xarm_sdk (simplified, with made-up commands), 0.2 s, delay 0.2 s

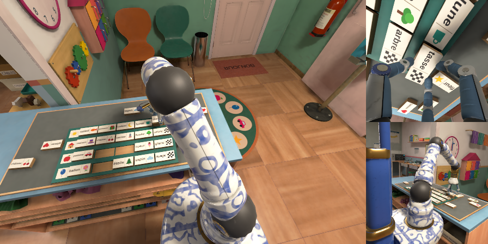R 542 160 56, 0 1 -100, 100 0 0, 44, tips 0 -37 147, 21 16 144, -21 16 145. Base. Camera 14 138 664, 61 -11 -79, -18 -98 0
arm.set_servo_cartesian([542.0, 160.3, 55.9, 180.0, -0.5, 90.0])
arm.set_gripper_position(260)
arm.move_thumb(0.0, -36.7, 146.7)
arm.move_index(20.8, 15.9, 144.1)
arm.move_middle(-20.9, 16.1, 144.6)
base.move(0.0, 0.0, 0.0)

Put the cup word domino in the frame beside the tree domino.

arm.set_servo_cartesian([540.7, 159.0, 41.6, 179.9, -1.2, 89.7])
arm.set_gripper_position(169)
arm.move_thumb(0.0, -22.0, 142.6)
arm.move_index(20.8, 6.0, 143.1)
arm.move_middle(-20.9, 6.0, 142.6)
base.move(0.0, -0.1, 0.0)
